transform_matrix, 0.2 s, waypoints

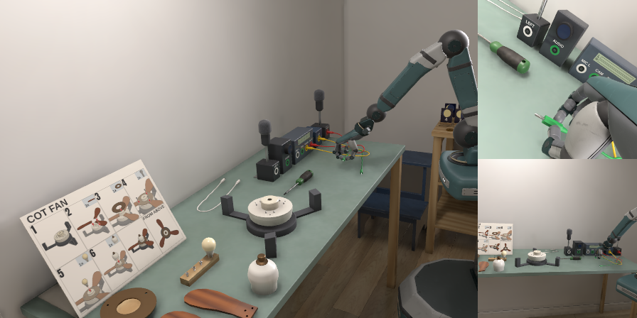R 520 -13 46, 6 18 -98, 94 -33 0, 0, tips 18 35 106, 19 55 108, 7 44 62. Base. Camera 463 1680 746, 27 -89 -37, -96 -25 -10
matrix: 0.321 0.945 0.065 0.520 0.927 -0.328 0.183 -0.013 0.194 0.001 -0.981 0.046; gripper: 0.000; thumb: 0.018 0.035 0.106; index: 0.019 0.055 0.108; middle: 0.007 0.044 0.062
base: 0.000 0.000 0.000

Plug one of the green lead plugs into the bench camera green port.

matrix: 0.338 0.939 0.063 0.523 0.919 -0.344 0.193 -0.013 0.203 -0.007 -0.979 0.075; thumb: 0.018 0.040 0.103; index: 0.020 0.048 0.105
